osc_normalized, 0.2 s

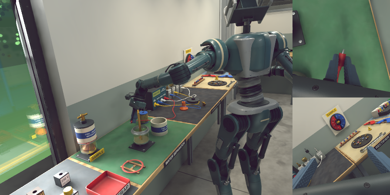R 279 -341 188, 96 26 -7, 22 -91 -34, 110. L 157 678 69, -7 39 -92, 99 16 0, 14. Base. Camera -951 955 567, 90 -30 -31, -34 -93 -10

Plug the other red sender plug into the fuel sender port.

[0.000, 0.000, 0.000, 0.000, 0.000, 0.000, -1.00, 0.010, -0.028, 0.067, 0.019, 0.003, -0.021, 0.99, 0.000, 0.000, 0.000]
